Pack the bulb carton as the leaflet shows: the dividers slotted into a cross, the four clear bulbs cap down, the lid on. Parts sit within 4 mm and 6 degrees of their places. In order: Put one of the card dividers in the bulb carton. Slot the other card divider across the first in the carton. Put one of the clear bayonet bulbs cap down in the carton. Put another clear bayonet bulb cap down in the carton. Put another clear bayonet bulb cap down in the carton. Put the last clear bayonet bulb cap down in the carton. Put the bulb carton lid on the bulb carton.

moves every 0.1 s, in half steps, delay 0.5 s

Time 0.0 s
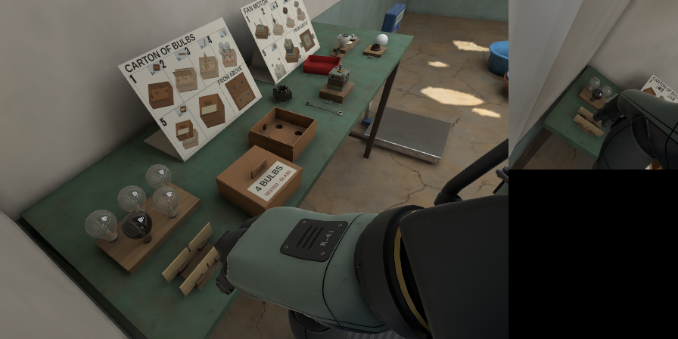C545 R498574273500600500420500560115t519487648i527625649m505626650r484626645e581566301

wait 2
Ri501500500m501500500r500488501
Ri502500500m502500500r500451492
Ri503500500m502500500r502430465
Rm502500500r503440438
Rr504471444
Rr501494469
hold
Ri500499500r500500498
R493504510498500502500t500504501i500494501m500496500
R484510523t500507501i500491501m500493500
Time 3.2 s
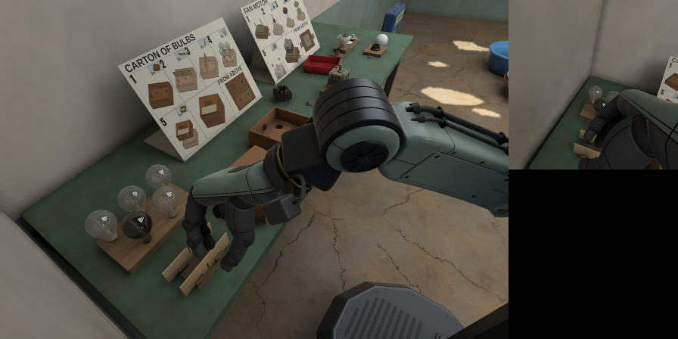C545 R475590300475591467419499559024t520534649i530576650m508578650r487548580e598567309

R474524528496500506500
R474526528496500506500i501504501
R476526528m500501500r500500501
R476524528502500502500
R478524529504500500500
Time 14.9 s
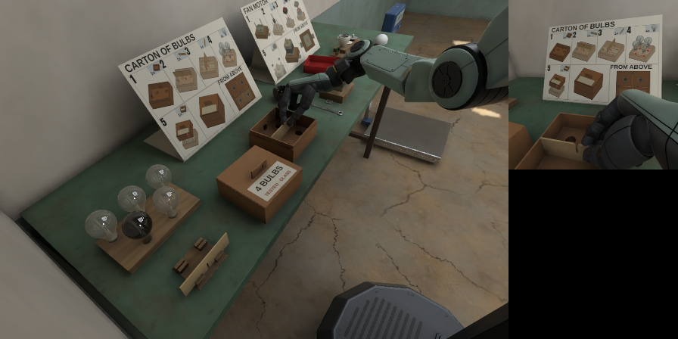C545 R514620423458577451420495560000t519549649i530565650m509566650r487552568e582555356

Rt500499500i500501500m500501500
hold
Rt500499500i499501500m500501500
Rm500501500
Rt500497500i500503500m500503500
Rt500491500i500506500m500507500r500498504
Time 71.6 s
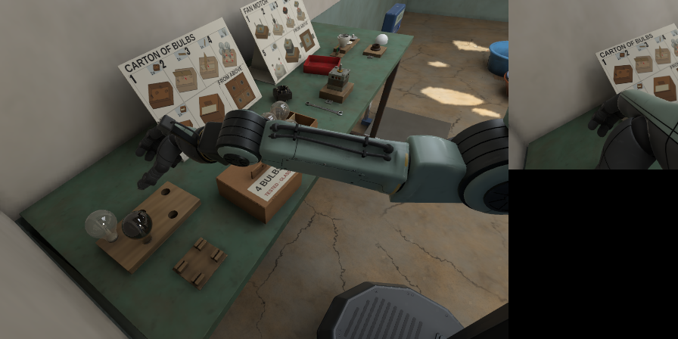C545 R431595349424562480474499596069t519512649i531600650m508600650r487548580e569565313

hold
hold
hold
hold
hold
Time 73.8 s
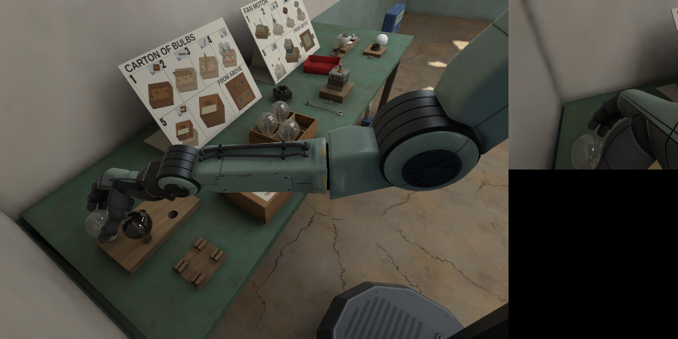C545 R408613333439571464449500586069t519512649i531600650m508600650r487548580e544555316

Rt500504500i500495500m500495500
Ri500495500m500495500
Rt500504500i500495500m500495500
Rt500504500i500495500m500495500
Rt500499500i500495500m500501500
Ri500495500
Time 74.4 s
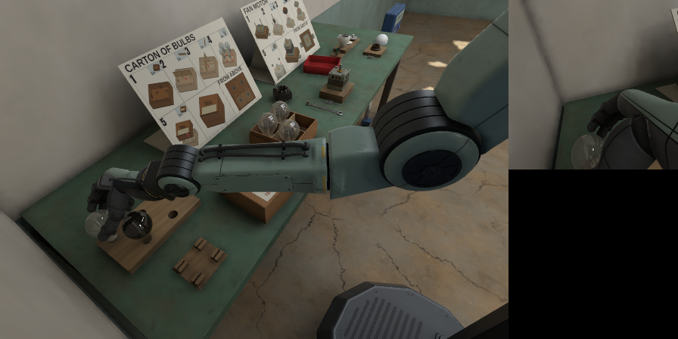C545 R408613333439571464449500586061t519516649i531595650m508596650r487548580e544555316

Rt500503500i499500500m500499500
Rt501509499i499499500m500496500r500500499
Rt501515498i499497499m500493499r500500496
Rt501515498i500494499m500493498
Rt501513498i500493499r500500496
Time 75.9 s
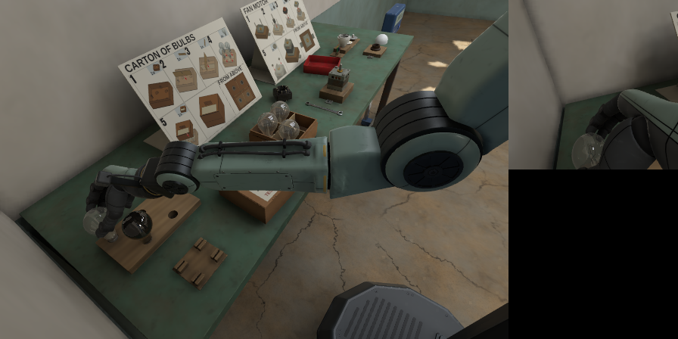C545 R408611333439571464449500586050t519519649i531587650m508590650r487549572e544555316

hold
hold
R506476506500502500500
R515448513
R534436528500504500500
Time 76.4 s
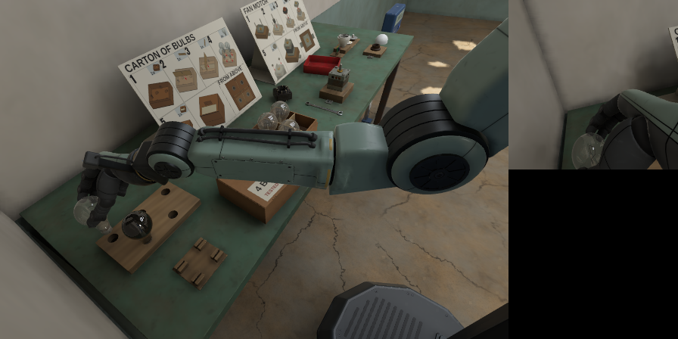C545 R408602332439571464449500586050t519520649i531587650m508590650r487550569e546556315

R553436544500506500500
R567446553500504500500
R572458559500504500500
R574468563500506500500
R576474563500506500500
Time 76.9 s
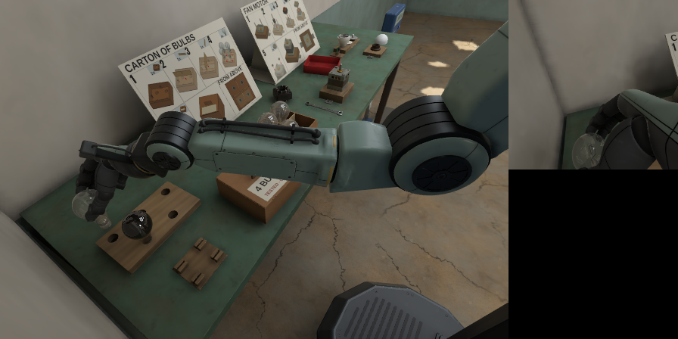C545 R410596334439571464450500587050t519519649i531586650m508590650r487551567e548557316

R576478563500506500500
R578482565500506500500
R578484565500506500500
R580486565500506498500
R580490565500506498500
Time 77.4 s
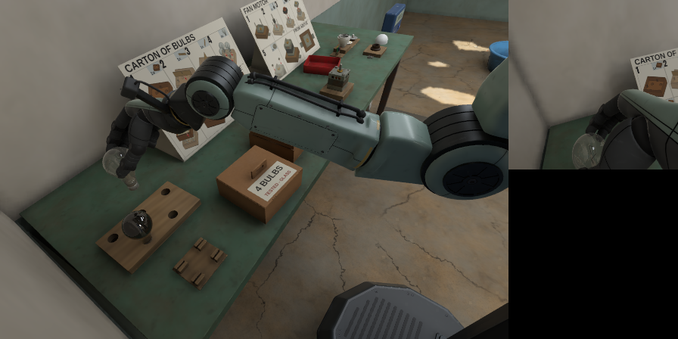C545 R428582349437571468455500589050t519519649i531586650m508590650r487551567e562562317

R578492567500508500500
R578494565500508500500
R580496565500508500500
R580498565502508500500
R580502563502510498500
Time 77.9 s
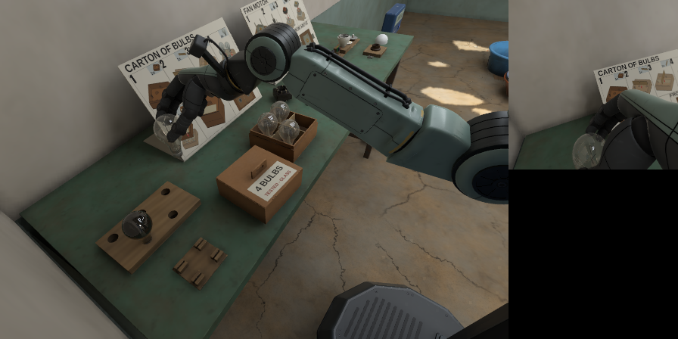C545 R450577367435571472460500592050t519519649i531586650m508590650r487551567e575565317

R580504563500510498500
R582506562500510500500
R582510562500512500500
R580514559500512498500
R580520559500512498500
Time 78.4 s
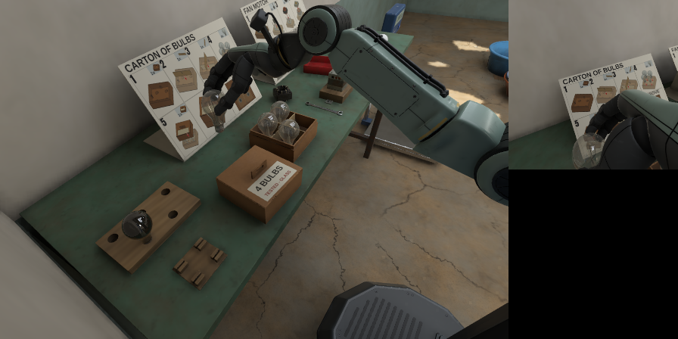C545 R472576385433570477467500594050t519519649i531586650m508590650r487551567e584567315

R580526557500512498500
R581532553502514498500
R579538549502514500500t502514498r499501500
R573552543500514500500
R564560536500514498500
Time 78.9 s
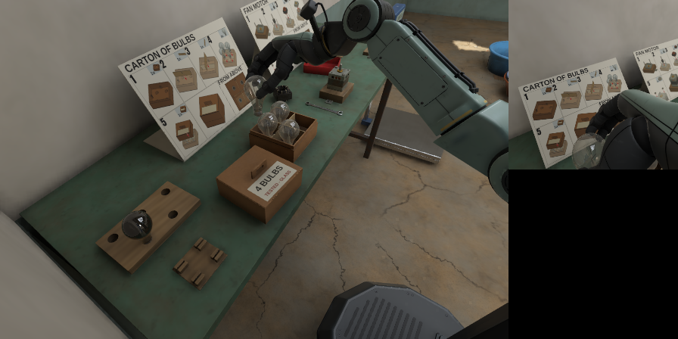C545 R495578402431571484477500597050t519519649i531586650m508590650r487551567e588567313

R543558523500510498500
R519548509500506498500
R504528500502504498500
R500508500
hold
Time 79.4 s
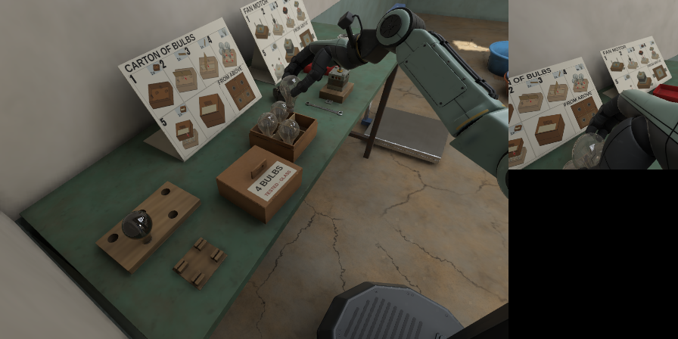C545 R518588417429570492489500599050t519519649i531586650m508590650r486551567e591567311

hold
R500518498
R500536498498500500500
R498542498
R500540500
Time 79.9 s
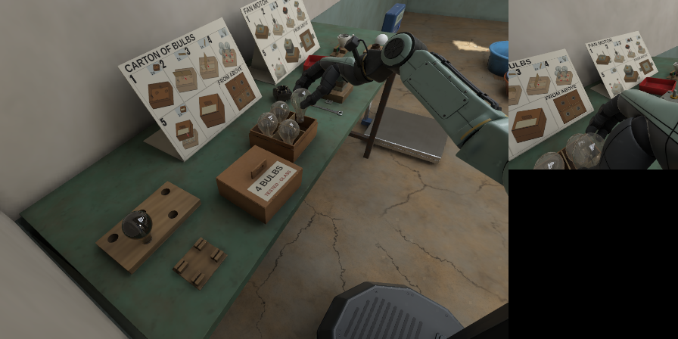C545 R524598420430571496494499600050t519519649i531586650m508590650r486552567e591567309

R500532500
R500522500
R500516500
R500514498
R500508498
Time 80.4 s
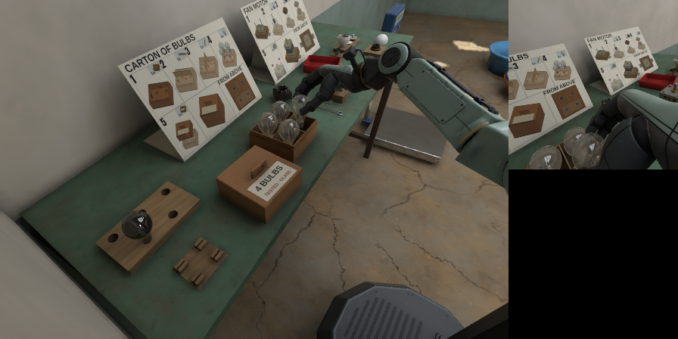C545 R524604420430571496494500600050t519519649i531586650m508590650r486552567e591567309

hold
R500500500
hold
R500502500
R500506500
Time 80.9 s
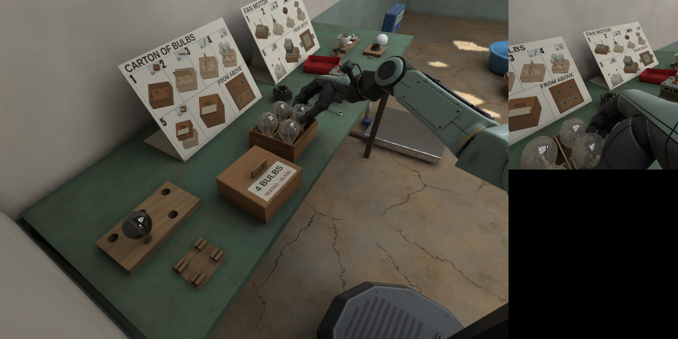C545 R524611420430571496494500600050t519520649i531586650m508590650r486552567e591567309

R500510500
R500510500
R500508500t500510499i500495499m500494499
R500502500t500504500i500498500m500498500
Rt500499500i500501500m500501500
R500500500
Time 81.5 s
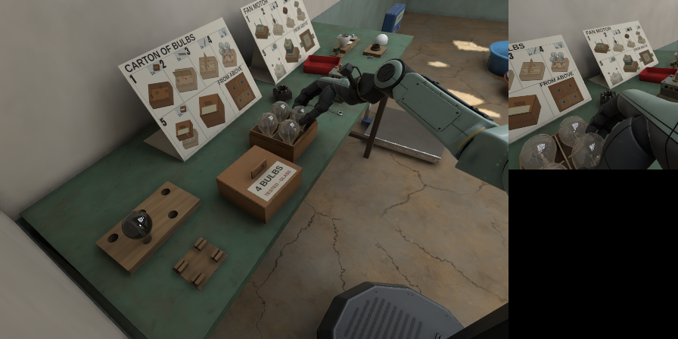C545 R524612420430571496494500600050t519520649i531586650m508590650r486552567e591567309

Ri500501500m500501500
Rt500499500i500501500m500501500
Rt500497500i500503500m500503500
Rt500493500i499509500m500507500r500499503
Rt500494500i500510500r500499506
Rt500498500r501499506
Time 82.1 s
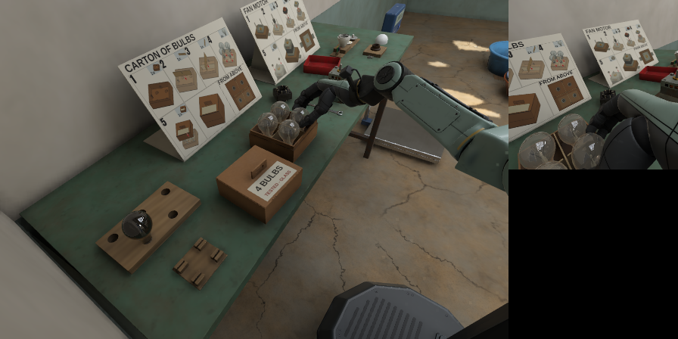C545 R524613420430571496494500600053t520517649i531588650m508591650r486552567e591567309

R500498500t500501500r501499507
R500486500t500502500r500499506
R500470500t500502500i500499500m500499500r500498506
R496454494500494502500t500505500i500496500m500495500r500499503
R493444485500488504500t500508500i500492500m500492500
R482448471499480508500t500511500i500490500m500490500
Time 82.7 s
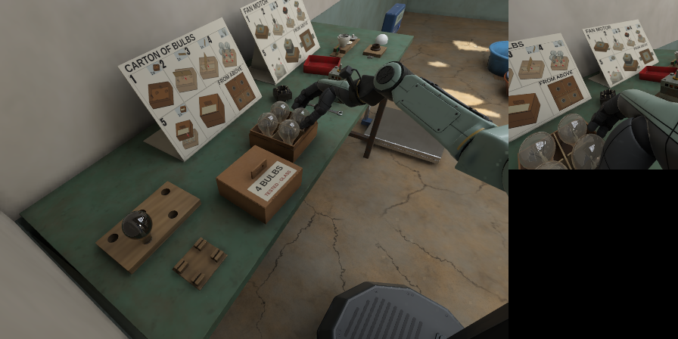C545 R524613420430571496494500600068t519512649i531598650m508598650r486550573e591567309

R469460452501472510500t500511500i500489500m500489500
R460472437501468508500t500510500i500489500m500489500
R453480429502468502500t500510500i500489500m500489500
R449484428502468496500t500509500i500493500m500494500
R451490431505468492500t500503500i500495500m500496500
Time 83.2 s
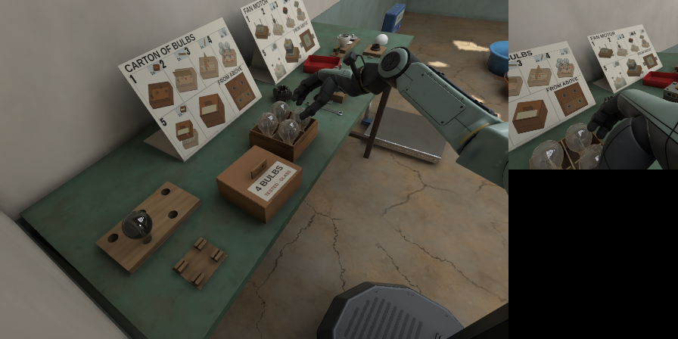C545 R523604418429570493490500599059t520517649i531595650m508594650r487548580e591567309

R454494435509470489500t500503500
R456496437511472485500t500502499i499497499m500497499r500500499
R458498439513474483500t500502500i500500499m500500499r500500501
R462502441513476483500r500500501
R466506446515478483500i500501500m500501500
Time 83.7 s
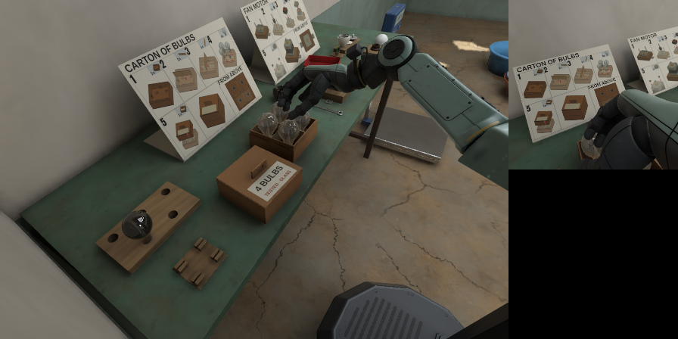C545 R511596400432569474462497593027t520533649i531578650m508578650r487548580e592567307

R467506448517478483500
R469510450519478483500r500500499
R473512452519480483500
R481518461515484487500
R486520473511488491500
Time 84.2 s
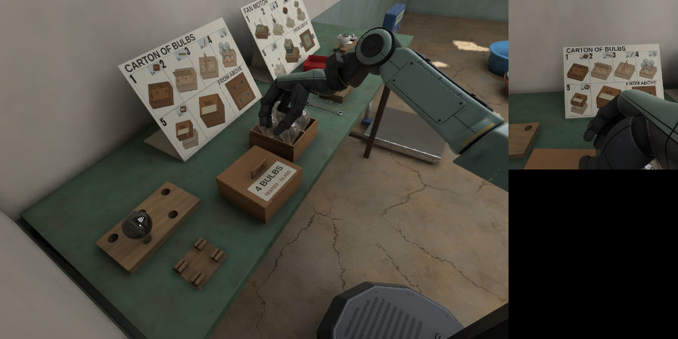C545 R499596381453582468438495578022t520536649i531576649m508577649r487548580e593567306

R493516487506494496500
R498506496502498500500
hold
hold
R500516500
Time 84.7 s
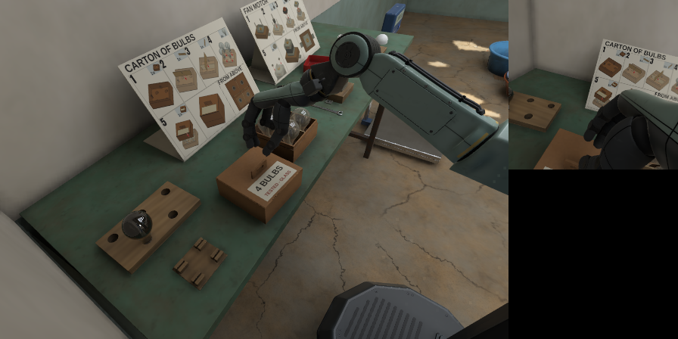C545 R493600370471592475425494566022t520536649i531576650m508577649r487548579e593567306

R500534500
R500538500500500500500
R500536500
R500532500
R500524500
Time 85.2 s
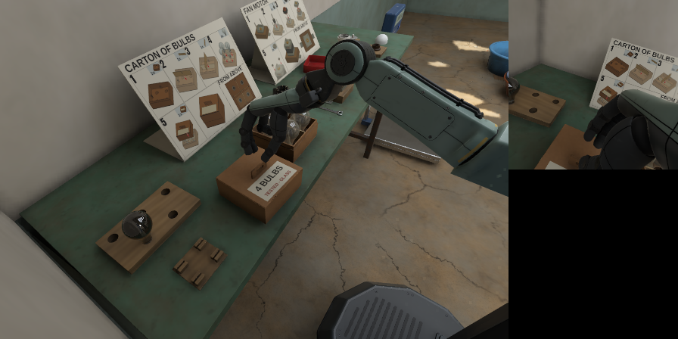C545 R492602368474594477423494563022t520536649i531576650m508577649r487548579e594567306

R500514500
hold
hold
Rt500503499m500499500
Rt500506499i500496500m500496500
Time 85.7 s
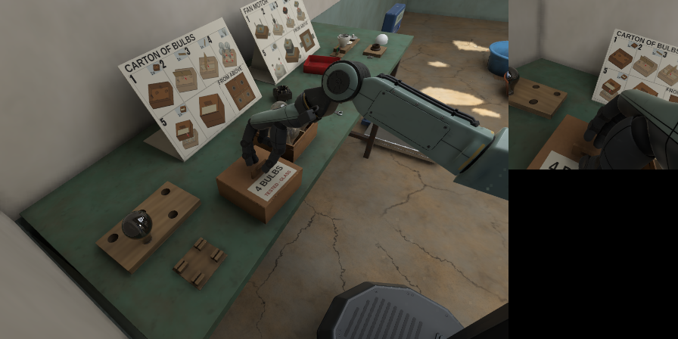C545 R492611368474594477423494563022t520536649i530576650m508577649r487548579e594567305

Rt500505500
Ri500496500m500496500
Rt499503500i500496500m500496500
Rt499504500i500496500m500496500
Rt500504500i500496500m500495500
Rt500504500i500496500m500495500
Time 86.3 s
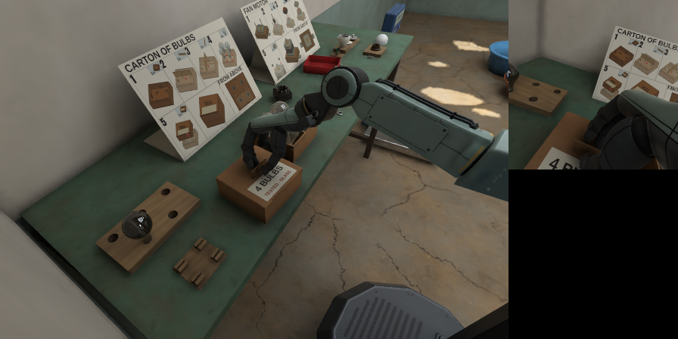C545 R492613368474594477423494563016t520539648i531574650m508574650r487548579e595567305

Rt500504500i500496500m500495500
Rt500504500i500495500m500495500
Rt500501500i500499500m500499500
Rt501509497i499497499m500496498r500500499
Rt502517493i498493496m499493495r500500496
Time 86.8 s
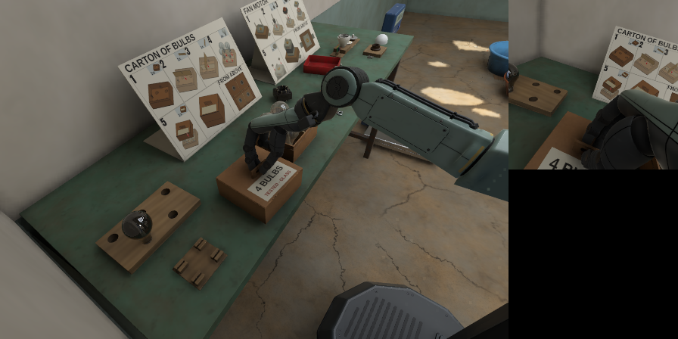C545 R492613368474594477423494563005t519545649i531568650m508568650r487548579e595567305

Rt503523490i498490495m499490494
Rt502522491r500500496
Ri498490496m499490495r500500497
R500498500r500500497
R500488500r500501497
R500476500
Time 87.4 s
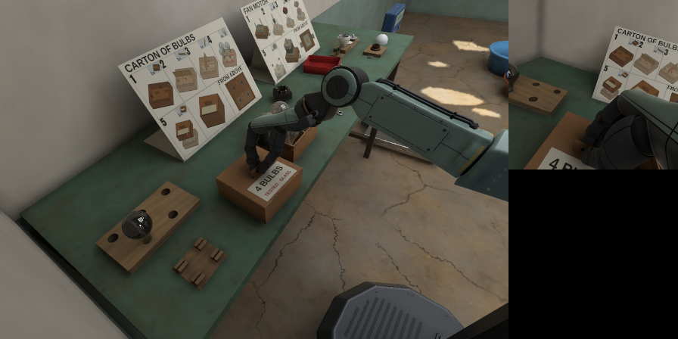C545 R492613368474594477423494563000t520547649i530566650m508565650r487549578e595567305

R500466500r500501497
R500464500
R500478500r500501497
R500494500
hold
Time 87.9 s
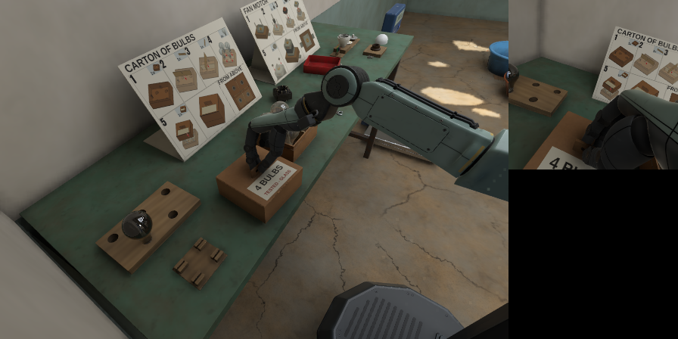C545 R492612368474594477423494563000t520548648i531566649m508565649r487549572e595567305

Rr500501499
R500494502
R501472508
R505448516
R510428531500498500500
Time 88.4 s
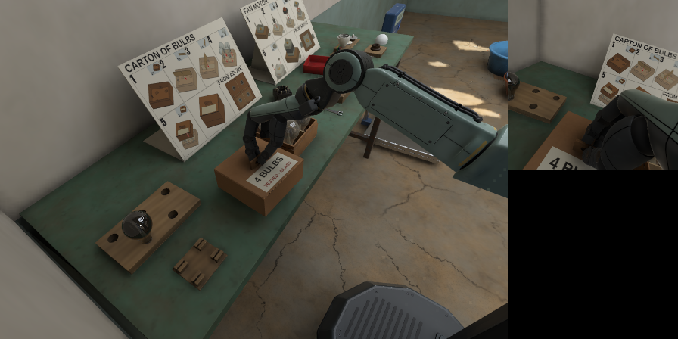C545 R492605368474594477423494563000t520548648i530566649m508565649r487551568e594567306

R513416545500496500500
R518418561500496500500
R521430574500496500500
R526450586500494498500
R530470594500494498500
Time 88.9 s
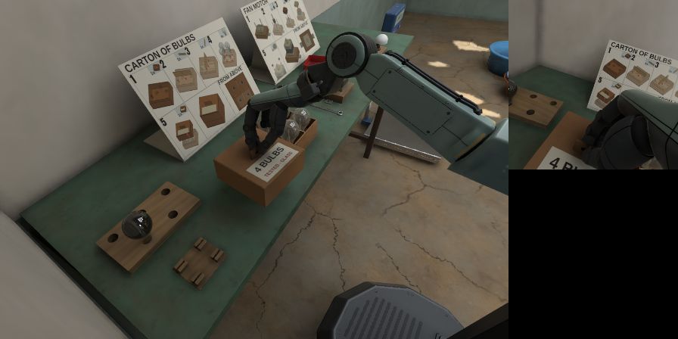C545 R493597371473594477423494563000t520548648i530566649m508565649r487551568e593567307

R534488598500496500500
R538504597500496500500
R540518595500496500500
R536530587500496500500
R526546558502498498500
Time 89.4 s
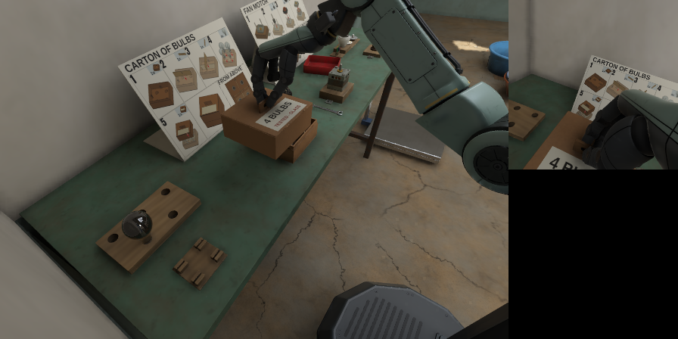C545 R499579390474594476420493560000t520548648i530566649m508565649r487551568e583566321

R514558527
R504554506502500500500
R500542498
R500524498
hold
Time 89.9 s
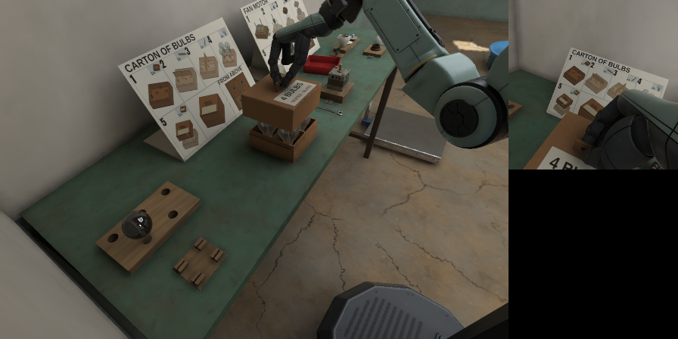C545 R510583416475593474418493556000t519548648i530566649m508565649r487551568e580562340

hold
hold
hold
hold
hold
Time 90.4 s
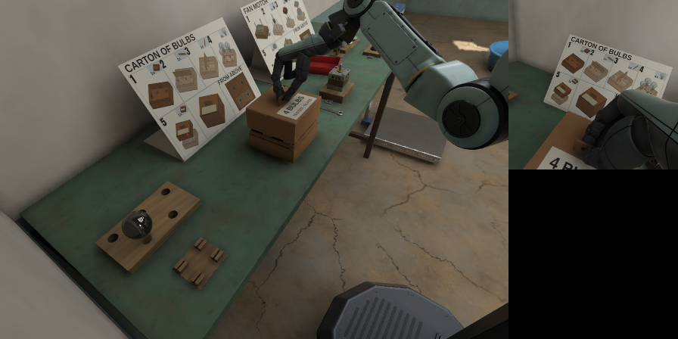C545 R511594417475594475417493556000t519548648i530566649m508565649r487551568e581562339

R500498500
hold
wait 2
R500502500
R500506500
R500508500
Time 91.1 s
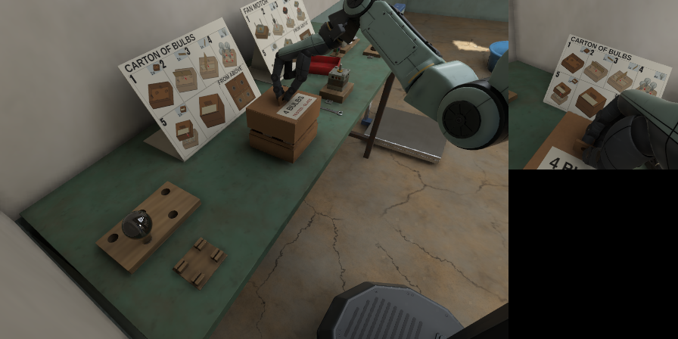C545 R511594417475594475417493556000t519548648i530566649m508565649r487551568e581562339

R500510500
R500510498
R500510498
R500510500
R500510500
R502510500
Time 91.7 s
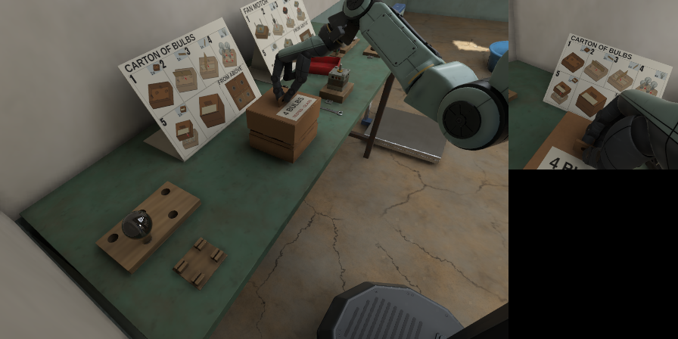C545 R511596417475594475417493556000t519548648i530566649m508565649r487551568e581562339

R502510500
R500510500
R500510500
R500506500
R500502500
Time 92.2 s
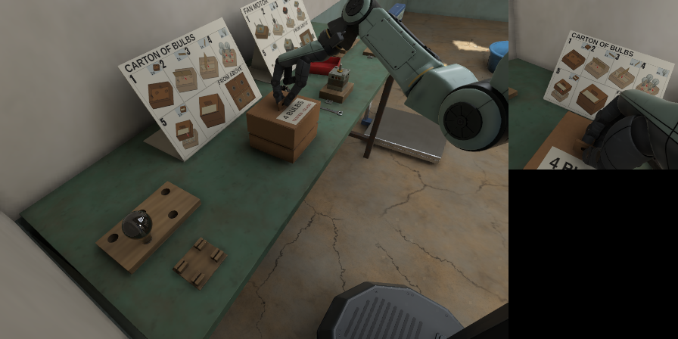C545 R511599417475594475417493556000t519548648i530566649m508565649r487551568e581562338

hold
hold
Rt501510497i499495499m500495498
Rt500499500i500499500m500499500
Ri500501500m500501500
hold
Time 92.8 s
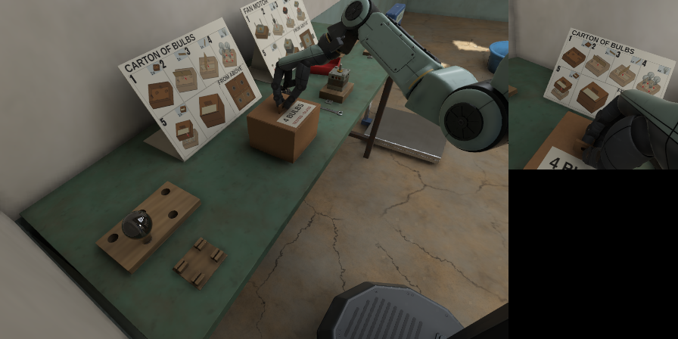C545 R511601417475594475417493556000t520547648i531566650m508565649r487551568e581562338

Rt500500499i500501500m500501500
Rt500499500i500501500m500501500
Rt500495500i500505500m500506500r500500501
Rt500493501i500507500m500508500r500498505
Rm500506500r500499506
Ri500502500r500499506
Rt500499500r500499506
Rr500499506
Rr500499504
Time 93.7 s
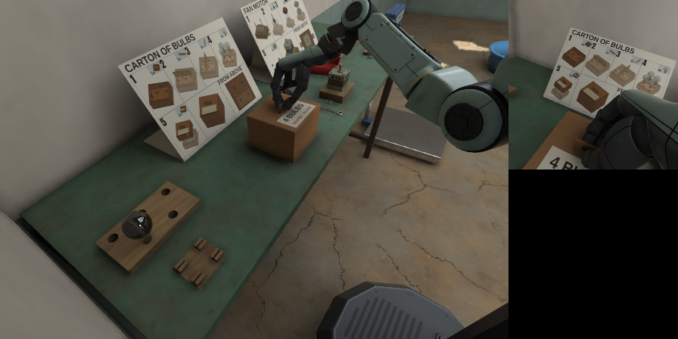C545 R511601417475594475417493556008t520543648i531570650m508570650r487551568e581562338

hold
hold
Rr500500501
hold
hold
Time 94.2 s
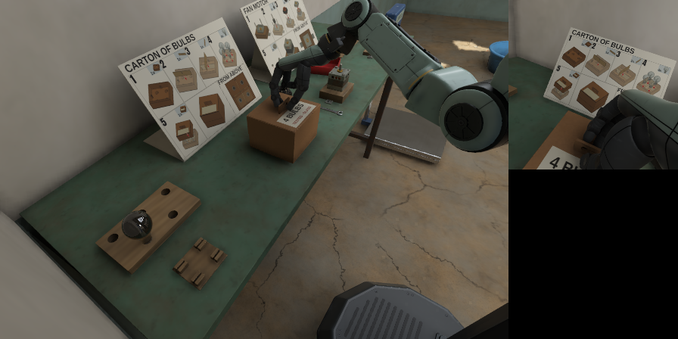C545 R511601417475594475417493556016t520539649i531573650m508574650r487549578e581562338

R500484500
R500466500t500498500i500502500m500502500
R500460500496500502500t500494500i500506500m500505500
R500464498490500505500t500491500i500509500m500508500
R502464498481498511500t500489500i500511500m500510500
R504464498475498514500t500489500i500511500m500511500
R508466499471498516500t500489500i500511500m500511500
R508468495469496518500t500489500i500511500m500511500
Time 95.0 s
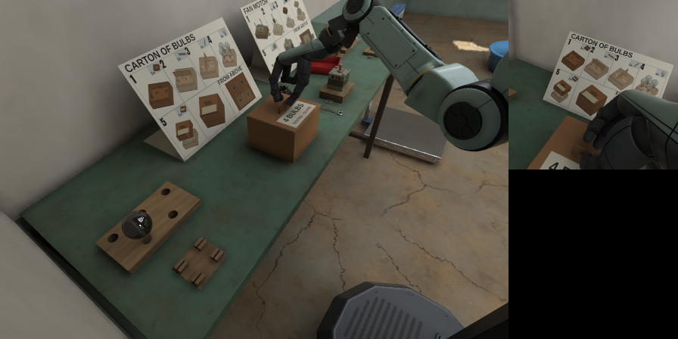C545 R511596417475594475417493556018t520538649i531574650m508575650r487549580e581562339

R509468493469498518500t500488500i500511500m500511500
R511468493471498516500t500488500i500511500m500511500
R513470489473498514500t500488500i500511500m500511500
R515472487475498512500t500489500i500511500m500511500
R517474485479500509500t500489500i500511500m500511500
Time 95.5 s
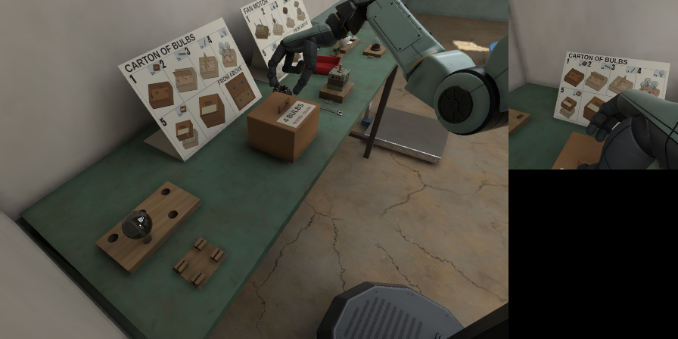C545 R512585415463580453417494556053t519520649i531593650m508593650r487549580e581559347

R519476483486500505500t500489500i500510500m500511500
R519486481490500501500t500488500i500511500m500511500
R517496483494500500500t500489499i500506501m500511500
R511500491t500492499i500504501m500509500
R504500498498498500500i500504499
